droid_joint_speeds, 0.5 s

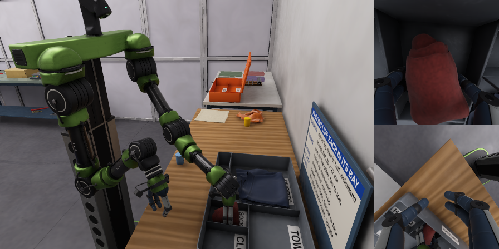R joints -4 -7 139 -18 -95 -160, 422 -235 201, 0 0 -100, -91 42 0, 30, tips 0 -24 145, 12 23 147, -12 23 146. L joints -29 43 35 -33 -104 -51, 615 -2 24, 3 2 -100, -18 98 2, 80, tips 0 45 147, 12 -53 148, -12 -51 147. Torso joints 657. Base. Camera 816 -786 849, -40 81 -42, 91 42 -5

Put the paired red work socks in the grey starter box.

[0.00, 0.00, 0.00, 0.00, 0.00, 0.00, 0.76, 0.000, 0.000, 0.000, 0.000, 0.000, 0.000, 0.000, 0.000, 0.000, 0.00, 0.00, 0.00, 0.00, 0.00, -0.01, 0.00, 0.000, 0.000, 0.000, 0.000, 0.007, 0.001, 0.000, 0.004, 0.000, 0.002, 0.000, 0.000, 0.002]
